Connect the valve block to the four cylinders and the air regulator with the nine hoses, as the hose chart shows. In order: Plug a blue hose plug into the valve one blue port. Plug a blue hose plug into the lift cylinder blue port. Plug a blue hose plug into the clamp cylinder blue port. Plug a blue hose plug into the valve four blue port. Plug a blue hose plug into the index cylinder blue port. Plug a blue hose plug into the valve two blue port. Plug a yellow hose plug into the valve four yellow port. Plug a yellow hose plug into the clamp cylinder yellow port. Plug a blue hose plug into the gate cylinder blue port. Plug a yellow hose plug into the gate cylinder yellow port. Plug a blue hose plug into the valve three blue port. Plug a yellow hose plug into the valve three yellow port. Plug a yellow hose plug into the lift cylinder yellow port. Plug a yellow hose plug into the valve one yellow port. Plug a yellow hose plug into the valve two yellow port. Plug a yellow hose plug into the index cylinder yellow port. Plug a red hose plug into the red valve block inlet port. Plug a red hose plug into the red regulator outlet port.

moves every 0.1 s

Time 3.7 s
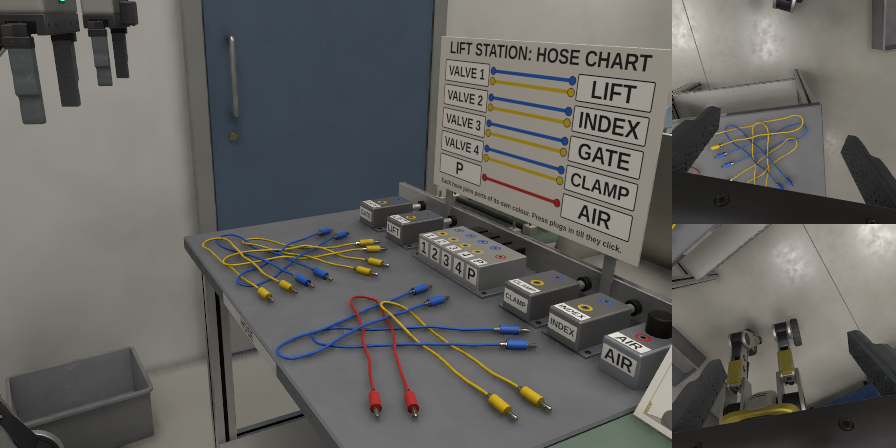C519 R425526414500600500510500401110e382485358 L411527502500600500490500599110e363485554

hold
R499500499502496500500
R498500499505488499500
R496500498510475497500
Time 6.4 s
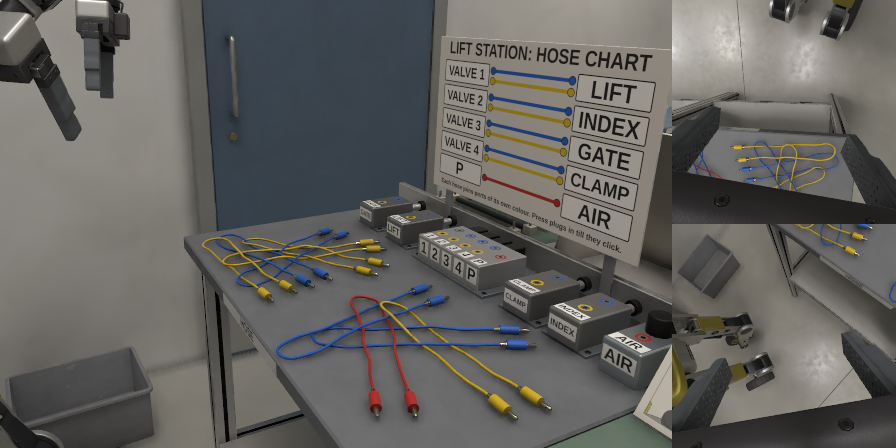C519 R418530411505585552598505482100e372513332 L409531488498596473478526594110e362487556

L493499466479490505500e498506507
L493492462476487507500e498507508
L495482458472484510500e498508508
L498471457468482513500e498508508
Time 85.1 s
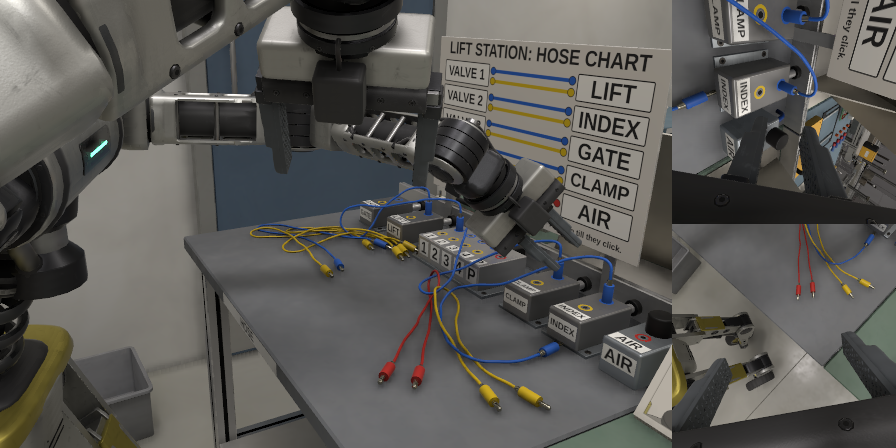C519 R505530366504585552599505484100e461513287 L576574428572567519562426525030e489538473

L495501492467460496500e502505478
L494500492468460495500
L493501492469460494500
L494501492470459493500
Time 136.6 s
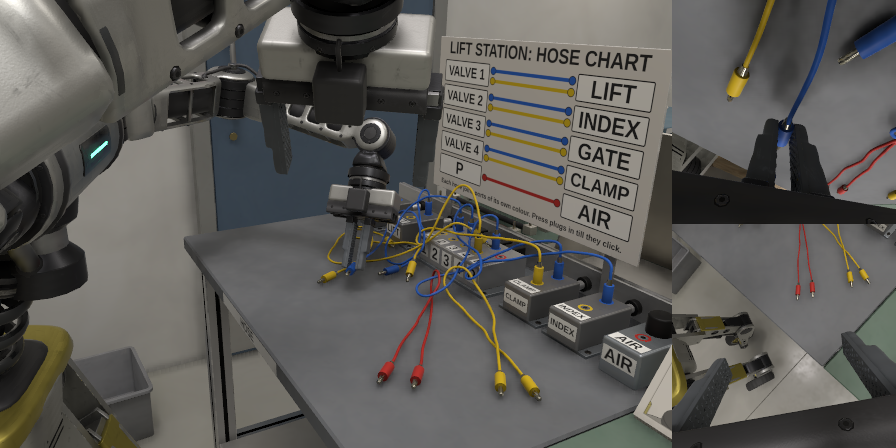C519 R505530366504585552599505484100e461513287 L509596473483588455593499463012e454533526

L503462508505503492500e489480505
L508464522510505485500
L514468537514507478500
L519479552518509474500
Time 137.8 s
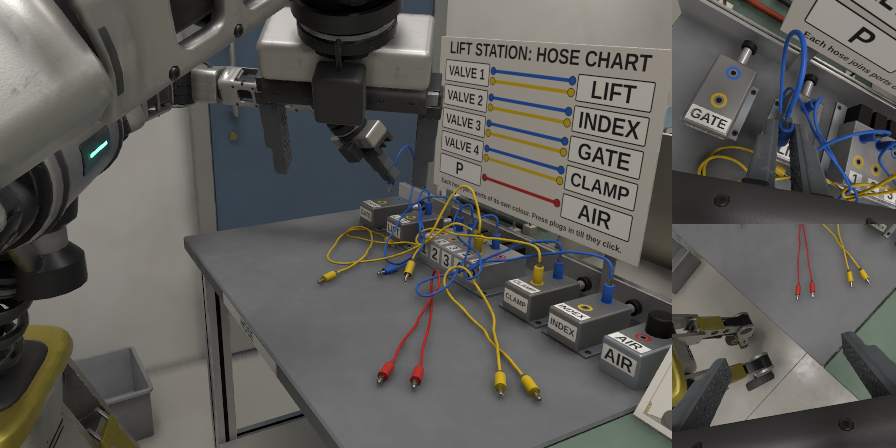C519 R505530366504585552599505484100e461513287 L531576538562573529557484419012e427531535

L517499557527504485500
L512504542520502490500
L507510526512501494500
L504513511
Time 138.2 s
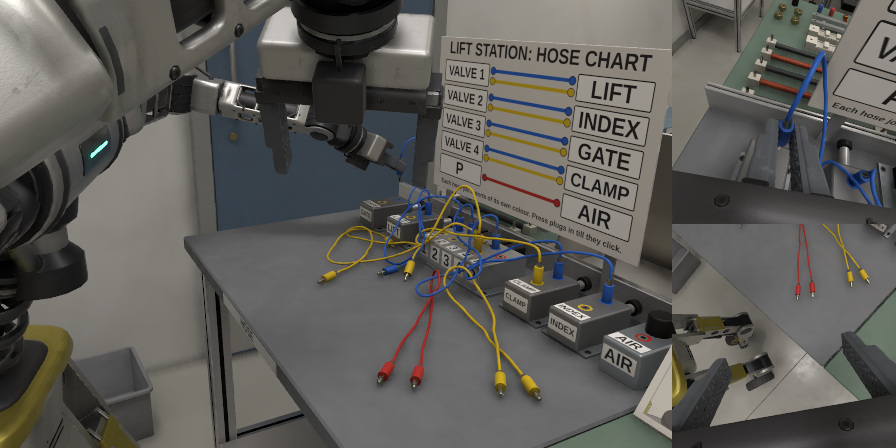C519 R505530366504585552599505484100e461513287 L537577556573551545552501415012e426534535

L501515504502500499500
L500515500
L500514500
L500510500
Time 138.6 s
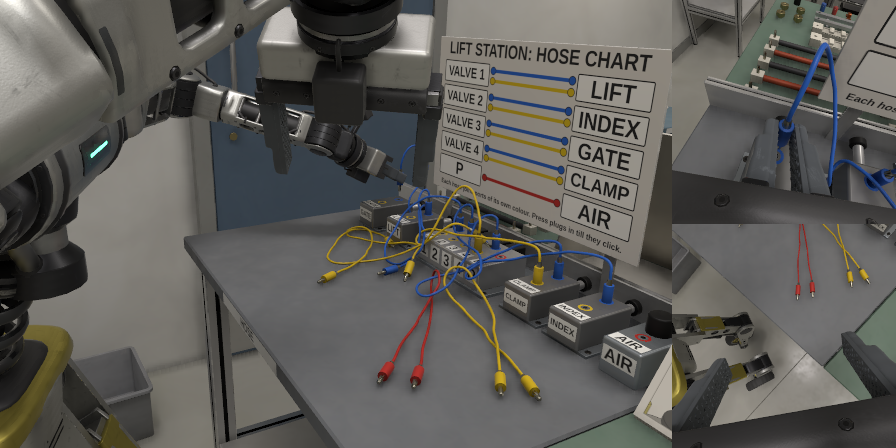C519 R505530366504585552599505484100e461513287 L537583557574549546552502415012e427535535

L500507500
hold
hold
hold
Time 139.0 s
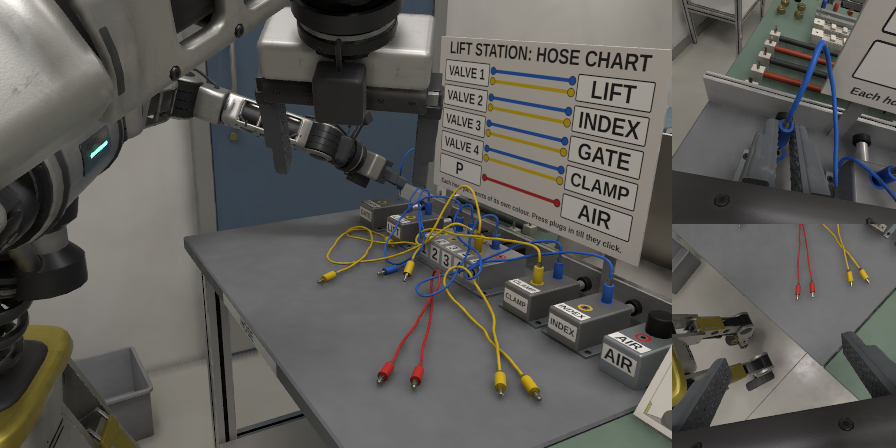C519 R505530366504585552599505484100e461513287 L537585557574549546552502415012e428536535

L500501499
L499503499499500499500
L499504500498500499500
L499505501
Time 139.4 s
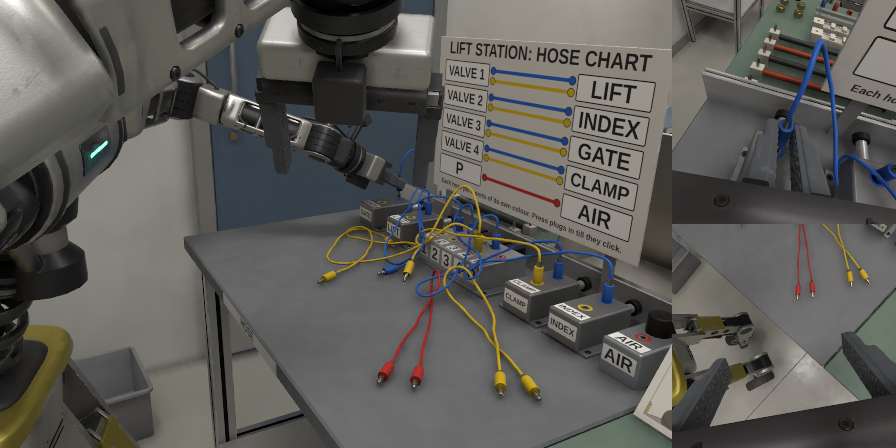C519 R505530366504585552599505484100e461513287 L537586557574549546552500415012e428536535

L500506500
L501506499
L501505500
L500506500
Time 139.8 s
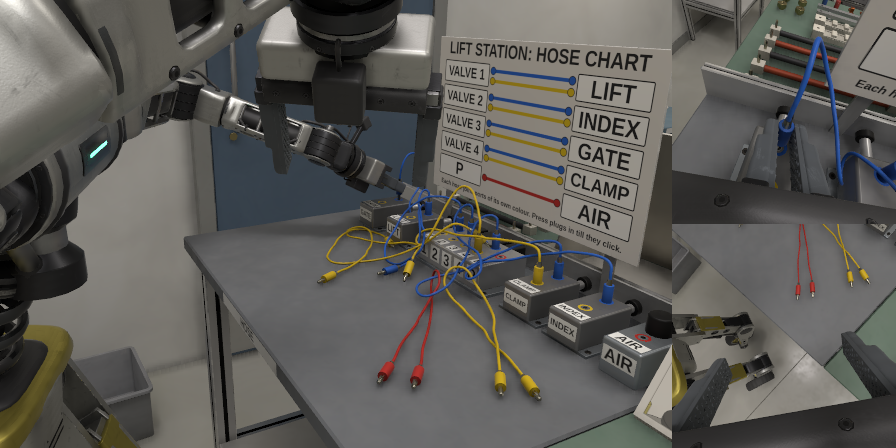C519 R505530366504585552599505484100e461513287 L537588557574549546553500415012e428536535

L500508500
L500509500
L500510500
L500510499499500502500
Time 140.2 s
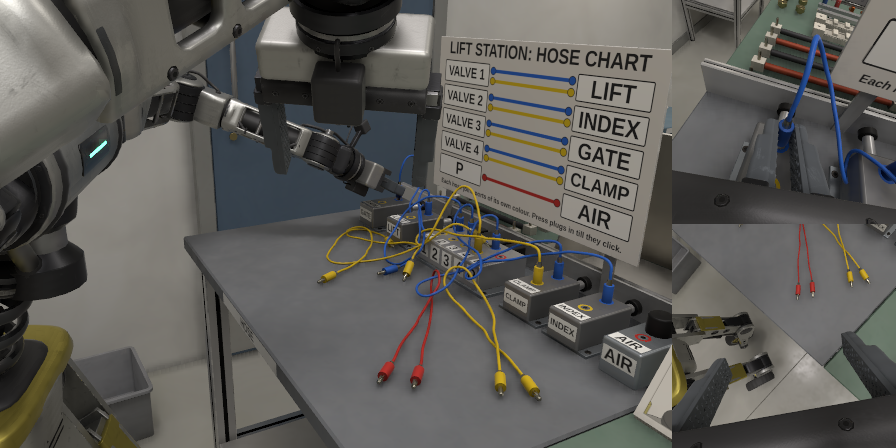C519 R505530366504585552599505484100e461513287 L536590557574549546553500415012e428537535

L500511499e505497500
L500513499
L499514499498501503500
L499517499
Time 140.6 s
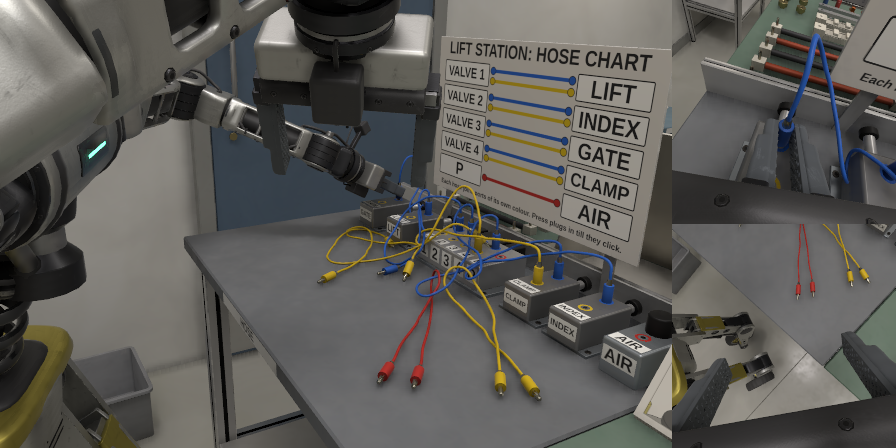C519 R505530366504585552599505484100e461513287 L536590557574549546553500415012e429536535

L499519499
L499517499498500503500
L501502501500500501500
hold
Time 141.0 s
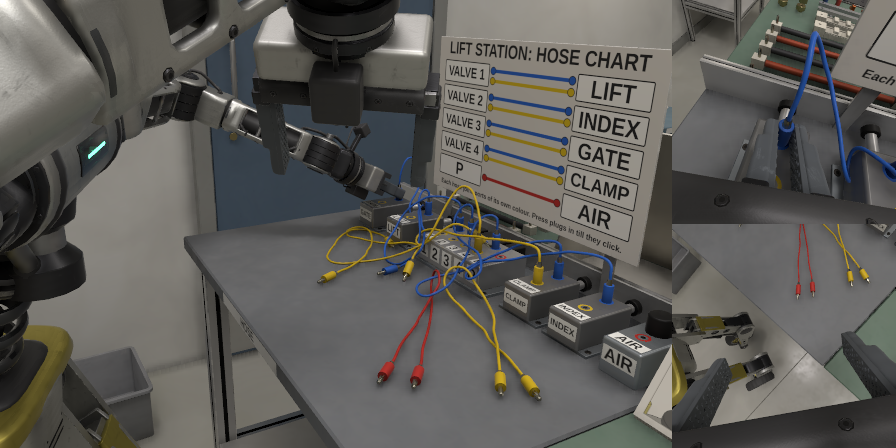C519 R505530366504585552599505484100e461513287 L537591557574548546553500415012e429537535

hold
hold
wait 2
L500501500
hold
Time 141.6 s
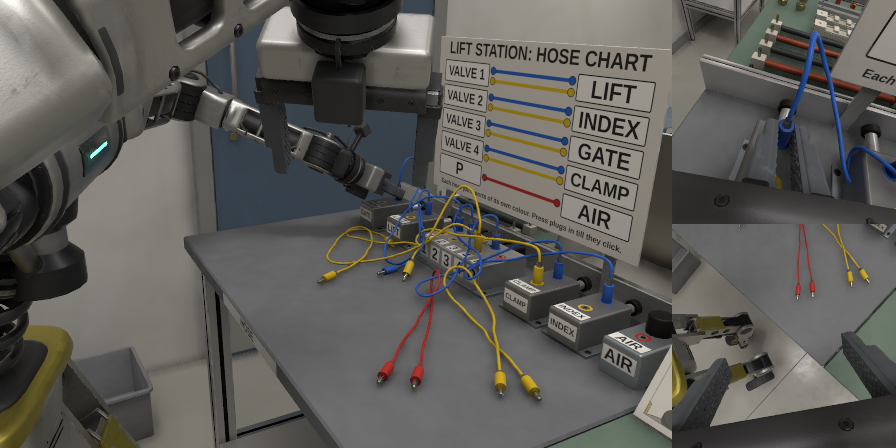C519 R505530366504585552599505484100e461513287 L537591557574549546552500415012e429536535

hold
hold
L500501500500500500510
L500501500500500500509
hold
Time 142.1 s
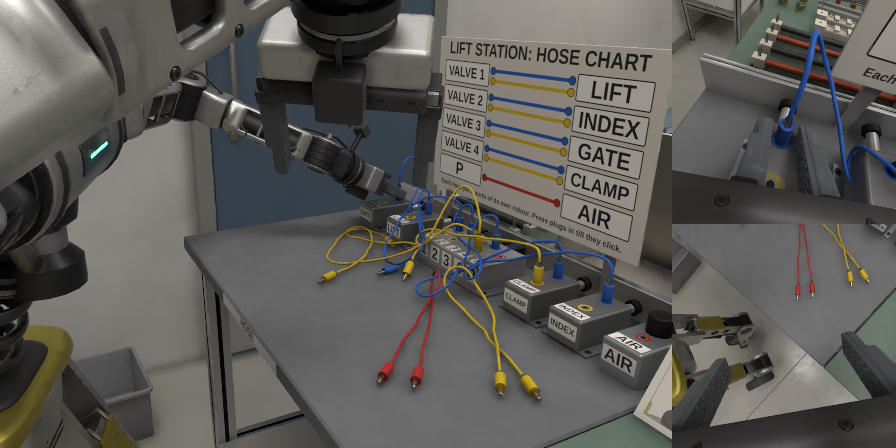C519 R505530366504585552599505484100e461513287 L537591557574549546552500415021e429536535

L498497499
L493495496
L486488492
L480479488
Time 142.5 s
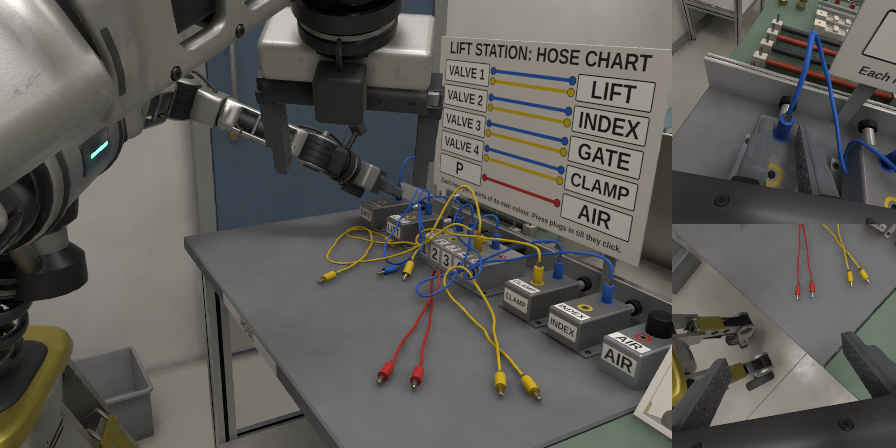C519 R505530366504585552599505484100e461513287 L533589556574549546552500415021e425536535

L478470486499500500500
L478466486
L481471481494500505500
L485481471487499512500
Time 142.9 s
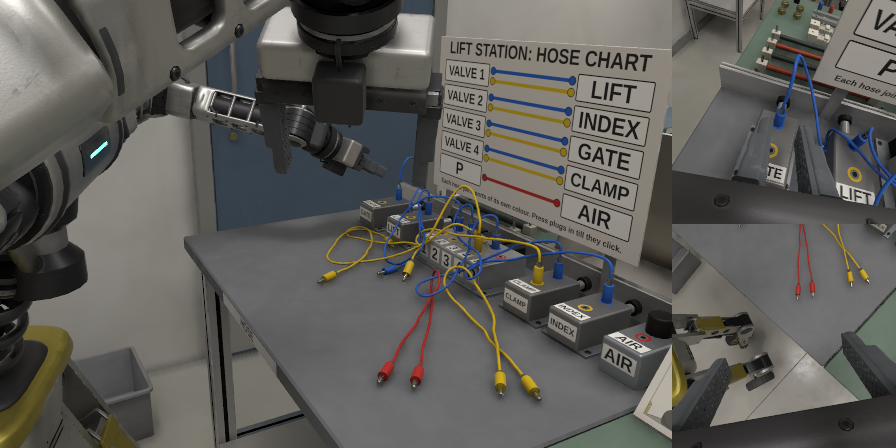C519 R505530366504585552599505484100e461513287 L524576549573552544553498415021e414535536

L486492457478498520500
L483502443471498527500
L480506433467497532509
L478506429467495535500e544483494
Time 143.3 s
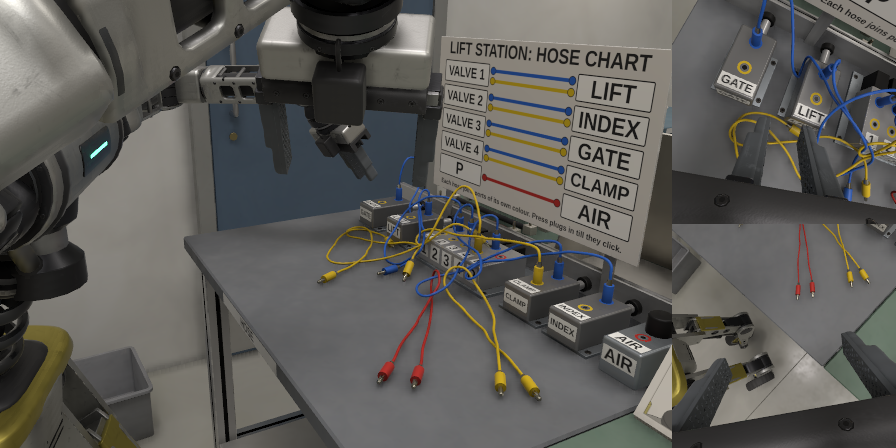C519 R505530366504585552599505484100e461513287 L517575527546587519559486420030e422532536

L477503428468494537500e549482490
L476501428470493539500e549486487
R500500500 L476505432472493539500e546493485
L479513438476494536500
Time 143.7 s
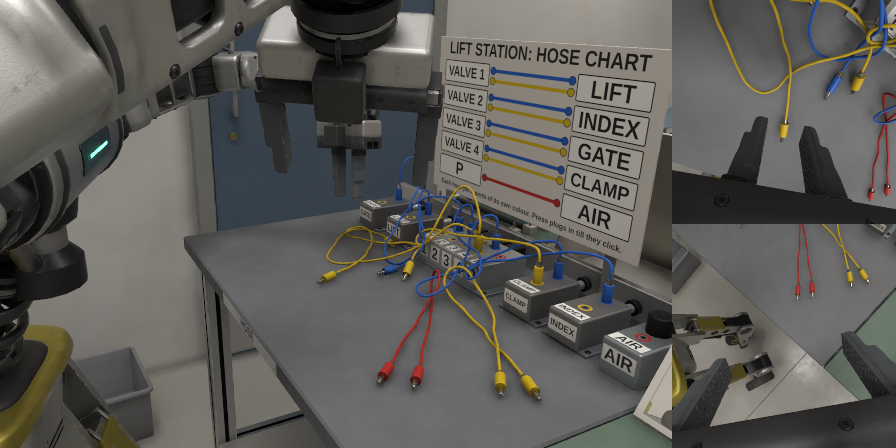C519 R505530366504585552599505484100e461513287 L507577497494598479573490432030e441526531

L484524454483495528500
L491534474491497516500
L496536490496499507500
L499531497
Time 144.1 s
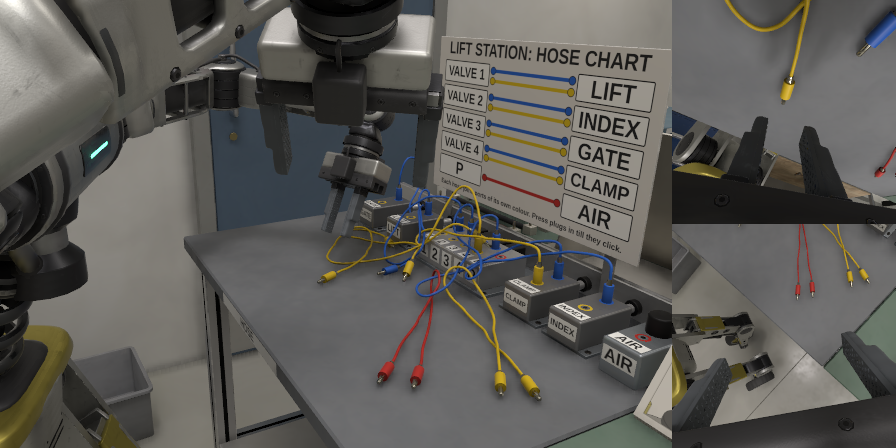C519 R505530366504585552599505484100e461513287 L502589484469588463577500436030e451531527

L500521499
L501510500
hold
hold
